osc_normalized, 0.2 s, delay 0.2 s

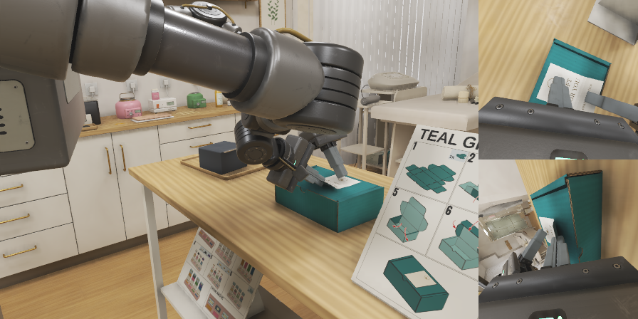R 604 108 979, 80 19 -58, -56 -13 -82, 0. L 674 123 983, 21 -50 -84, -92 -39 0, 0. Base. Camera 191 -620 1271, 29 92 -28, 95 -31 -5

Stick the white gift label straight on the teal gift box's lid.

[0.000, 0.000, 0.000, 0.000, 0.000, 0.000, 1.00, -0.016, -0.006, -0.042, 0.000, 0.000, 0.000, 1.00, 0.000, 0.000, 0.000]
